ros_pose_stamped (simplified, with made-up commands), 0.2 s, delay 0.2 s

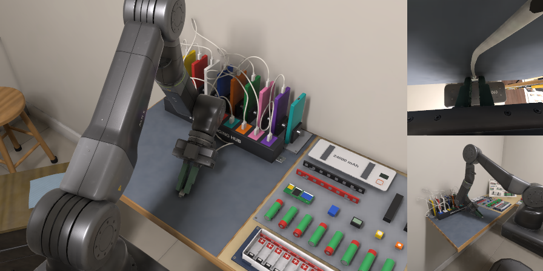R 391 49 17, -80 -19 -57, 23 -97 0, 11. Base. Camera -119 -424 836, 58 46 -67, 60 -80 -2
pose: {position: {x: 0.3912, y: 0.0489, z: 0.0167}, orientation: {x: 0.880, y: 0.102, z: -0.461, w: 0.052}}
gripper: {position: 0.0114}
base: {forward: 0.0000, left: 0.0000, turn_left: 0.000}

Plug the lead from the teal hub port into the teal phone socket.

pose: {position: {x: 0.4032, y: 0.0474, z: 0.0778}, orientation: {x: 0.893, y: 0.145, z: -0.425, w: 0.036}}
gripper: {position: 0.0063}
base: {forward: 0.0000, left: -0.0001, turn_left: 0.000}
